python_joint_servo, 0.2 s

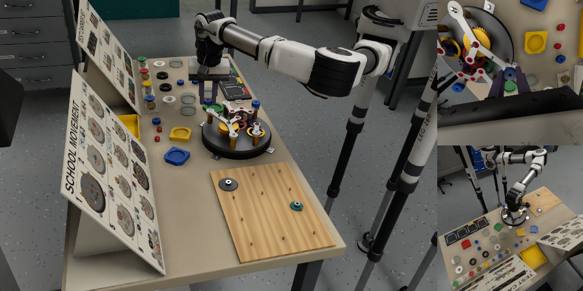R joints -46 102 88 112 78 87 -145, 691 -83 109, 0 -1 -100, 99 -17 0, 23. Torso joints 645. Base. Camera 920 881 702, -21 -77 -61, -97 24 4
arm.servo_j([-0.809, 1.776, 1.534, 1.947, 1.362, 1.524, -2.538])
arm.gripper.move(0.023)
torso.move(0.645)
base.move(0.000, 0.000, 0.000)

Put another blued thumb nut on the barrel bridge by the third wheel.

arm.servo_j([-0.820, 1.786, 1.547, 1.967, 1.359, 1.512, -2.666])
arm.gripper.move(0.000)
